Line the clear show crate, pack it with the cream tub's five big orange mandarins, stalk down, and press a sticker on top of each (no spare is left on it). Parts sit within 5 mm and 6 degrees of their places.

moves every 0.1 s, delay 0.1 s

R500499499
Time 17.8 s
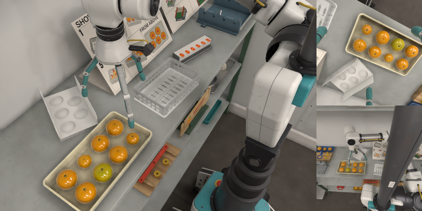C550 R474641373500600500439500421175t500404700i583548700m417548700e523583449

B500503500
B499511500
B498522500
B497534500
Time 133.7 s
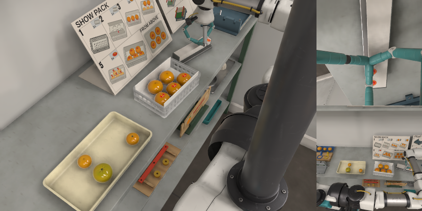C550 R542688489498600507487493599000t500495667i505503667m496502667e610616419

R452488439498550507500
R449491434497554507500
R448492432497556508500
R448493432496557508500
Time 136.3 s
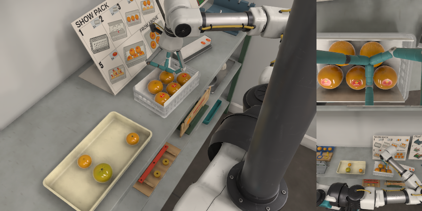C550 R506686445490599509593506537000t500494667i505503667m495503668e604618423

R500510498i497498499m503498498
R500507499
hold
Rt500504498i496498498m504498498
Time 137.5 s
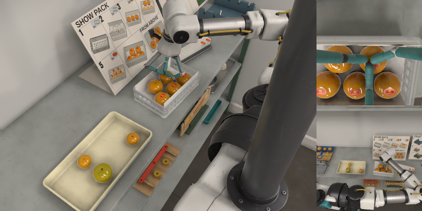C550 R505691445489599509593506537007t500490667i508505666m492505666e603619423

Ri503501502m497502503
Ri503501502
R500499498i500499500m497502503
R500497498
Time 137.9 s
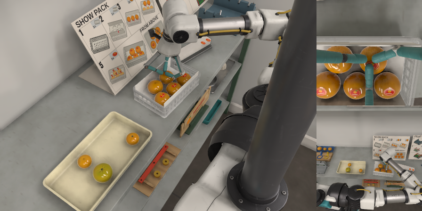C550 R505691445490599509593506537010t500489667i510506668m491505666e603619423

R500490499500499500500
R501479499i499500500m497502503
R508472507501492499500m499501502
R519472520501480498500m502499499
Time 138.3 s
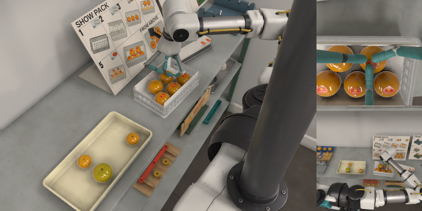C550 R505689446490599509592506538011t500489667i510505668m488507669e603619423

R532480535502466496500
R543490547502455495500m502499498
R549496554503448494500m501499499
R553499557503445494500
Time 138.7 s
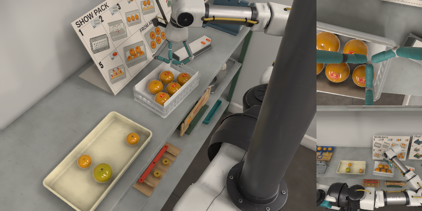C550 R513682454490599508578503563010t500489667i509506668m490506668e608616421

R554500558504444494500
R554500559504444494500
R554500559504444494500
R553501558504443493500
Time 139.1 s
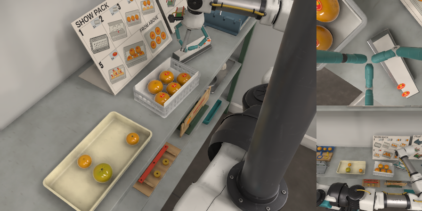C550 R530682473492600506529497596009t500489667i509506668m490505668e612615418

R548501552504448494500
R540500543503457495500
R528499529503470496500
R516498516502482497500
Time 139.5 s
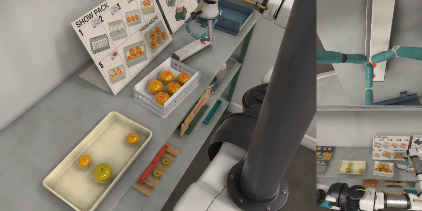C550 R546683491495600505472493596009t500489667i509506668m490505668e612615418

hold
hold
hold
hold
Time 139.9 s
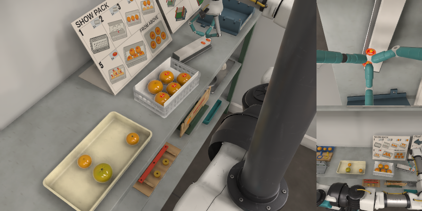C550 R550683495496600506457493590009t500489667i509506668m490505668e611615419

hold
hold
R500503498
R500509498
R500518498
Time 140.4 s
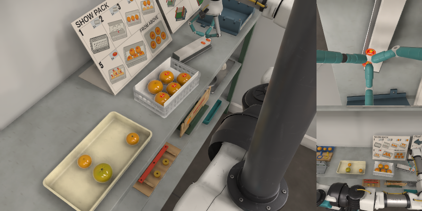C550 R550684495497600506457493590009t500489667i509506668m490505668e611615419

R500524498
R500524498
R500521498
R500514498
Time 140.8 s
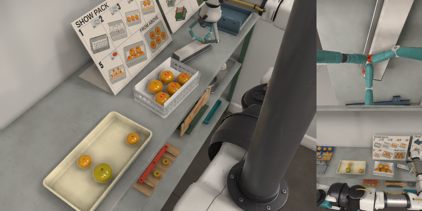C550 R550691495497600506457493590009t500489667i509506668m490505668e611616419

R500508499t500503500i497498500m503499500
Rt500505500i496497500m505497500
R500502500i496497500
Rt500505500i496498500m504498500
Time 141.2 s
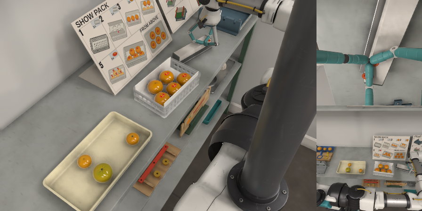C550 R550693495497600507457493590001t500493667i506503667m494504667e611616419

R499501500t500501500i500500501m500499500
R499501500t500503498i496498498m504498498
Rt500506496i492496496m508496496
R499498500t500508495i490495494m510495494
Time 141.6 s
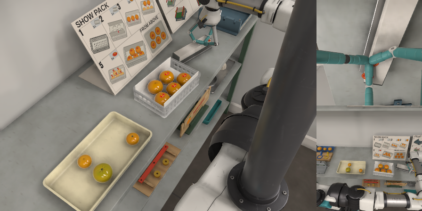C550 R550694495497600507457493590000t500494667i506502667m495503667e611616419

R499494499
R498484498500501500500i491496495
R495474495500503501500
R485472481500511502500
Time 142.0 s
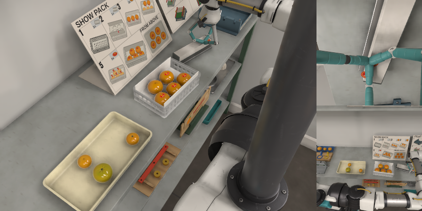C550 R549692496497600506457493590000t500495666i505502666m496503666e611616419

R473477466499520504500
R461484451498529505500
R453489441498534507500
R449493436498537507500
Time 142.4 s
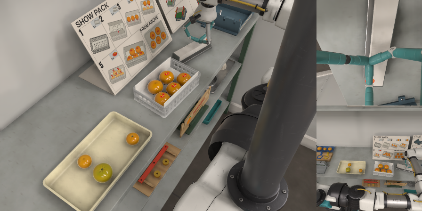C550 R541685486494600507478492597000t500495666i505502666m496503666e613615418

R447494434498538508500
R448495434497539508500t500503499i496498499m504498498
R447495434497539508500t500501500i498499500m502499500
R447495434497539508500m502499499
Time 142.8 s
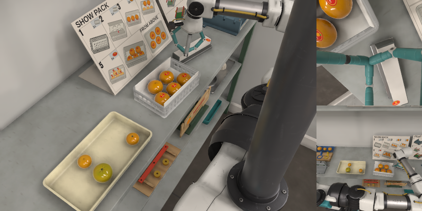C550 R524683466489599509520494598000t500495667i505503667m496503667e614614417

R447495434497539508500i498499499
R447495434497539509500
R448495436498538508500
R455495444498533507500e470512517
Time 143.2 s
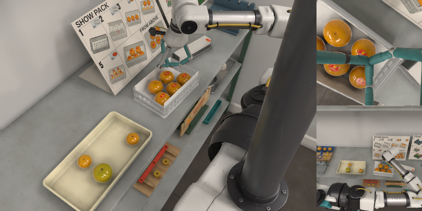C550 R507682445485598512559499581000t500494667i505503667m495503667e609617420

R464496455498526506500
R478496472499517504500
hold
R497498494
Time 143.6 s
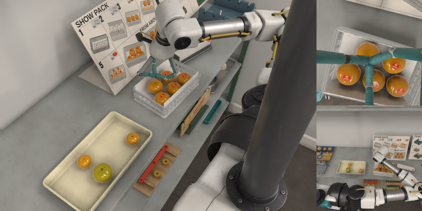C550 R495681432483597515579504562000t500494667i505503667m495503667e599620425

hold
hold
R500499498
R500502498
R500507498
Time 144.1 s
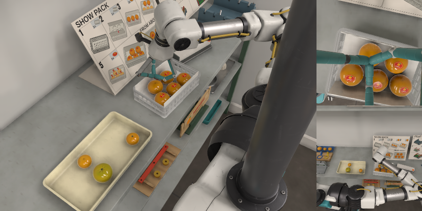C550 R495681431483597515580505560000t500494667i505503667m495503667e598621426

R500514498499500500500
R501520498
R501522499
R501519499
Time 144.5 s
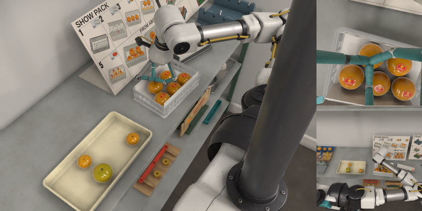C550 R495687431483598514580506560000t500494667i505503667m495503667e599622425

R500513499
R500509498
hold
Rt500505497i494497497m506496497
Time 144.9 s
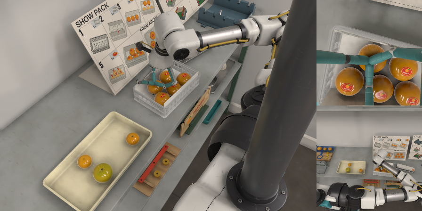C550 R495690431483597514580506560000t500494667i505503666m495503667e599622425

R500502499t500504498i495497498m505497498
R498502500t500500499i499500499m501499499
R497502500t500496500i503502501m497502501
R496502500t500495500i504503501m495503501
R496501500t500496501m495503502
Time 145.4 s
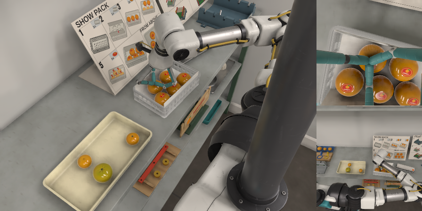C550 R495691431483597514580506560000t500493666i505503665m495503666e599623425

Ri503502502m495503503
Ri503501502m495502504
hold
Rm495502504
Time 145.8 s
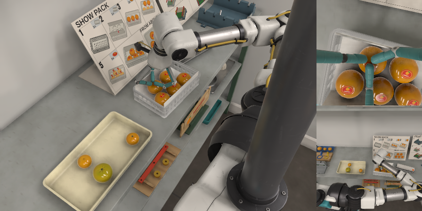C550 R494691432483597514580505560008t500489667i509506667m492505665e598623426

Rm495502505
Ri502500501
R500499499m495502506
R500496499
R500486499
R501475499t500497500i502501499m493503504
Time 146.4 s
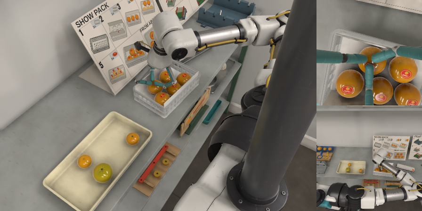C550 R494690432483598514580505560010t500489667i511506668m490506668e598623426

R503463500499499499500t500491500i506504499m488506502
R507456501497500497500t500487500i511507500m490506498
R509455503495500495500t500484501i514508501m490507498
R511456504494500493500t500484516i515509516m489507513
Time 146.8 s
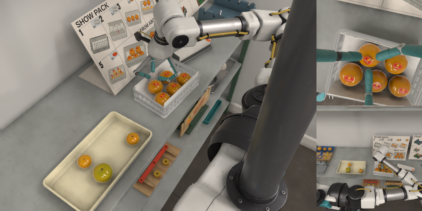C550 R495679432484598512579505560034t500477668i519511668m478512670e597621426

R513458505494500492500t500483530i515509530m487508529
R514458505494500492500i509505524m492505524
R514458506494500492500t500485513i512507513m488507513
R513459506494500492500t500486504i512507504m488507504
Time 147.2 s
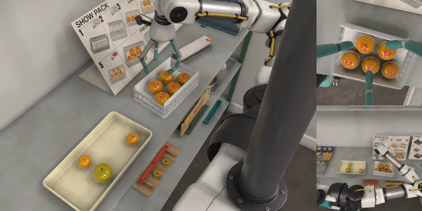C550 R500665434493600505580503560078t500454698i539522698m461523698e593618428

R511465504495500493500
R508473503496500494500
R505483501
R503491500
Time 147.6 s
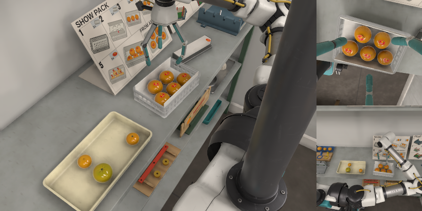C550 R503656435499600500580501560100t500444700i549528699m451528700e590617429

hold
hold
hold
R499501497501500500500t500502500i497499500m502499500
R498504496502499500500t500508500i493496500m507496500
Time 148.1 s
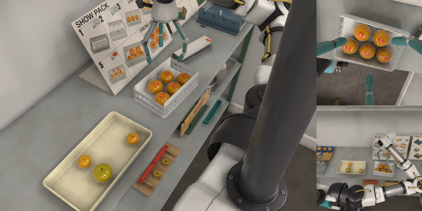C550 R504655436500600500580500560100t500444700i549528699m451528700e589617430

R497508494503497501500t500511500i490494500m510494500
R496511493505496501500t500512496i490494496m510494498
R496513493506496501500t500512483i490494485m510494486
R496514492506496501500t500512473i490494474m510494476
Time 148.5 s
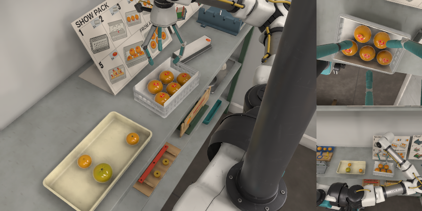C550 R503658435499600503578499562072t500458697i536521697m463522698e589617429

R495514492506496501500t500511474i490494474m510494472
R495514492506496501500t500511486i491495485m509495483
R495515492506496501500t500511495i491495494m508495492
R495517492506496501500t500510500i492495499m508495499e506501498
